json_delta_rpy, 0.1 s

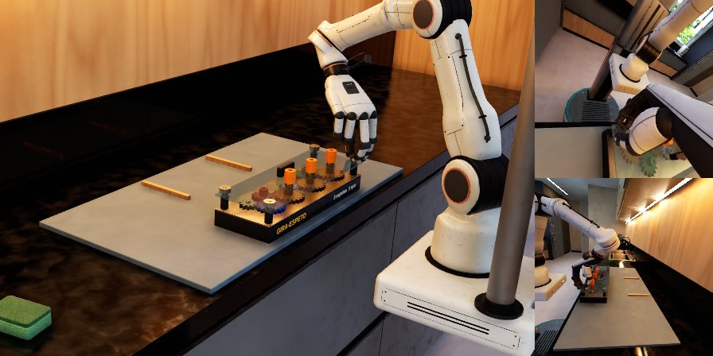R 438 -199 115, -1 -2 -100, -85 52 0, 16, tips 20 48 176, 34 84 178, 9 85 177, -15 61 80, -31 60 72. Base. Camera -362 1471 736, 50 -79 -36, -83 -55 5

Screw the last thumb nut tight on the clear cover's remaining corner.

{"arm": {"position": {"x": 0.4, "y": -0.3, "z": -0.1}, "rotation": {"roll": 0.1, "pitch": -0.2, "yaw": -6.8}, "grip": 0.01, "thumb": {"thumb_x": -2.0, "thumb_y": -7.6, "thumb_z": 1.5}, "index": {"index_x": 1.0, "index_y": 5.3, "index_z": 1.6}, "middle": {"middle_x": 0.1, "middle_y": 3.5, "middle_z": 1.1}}}
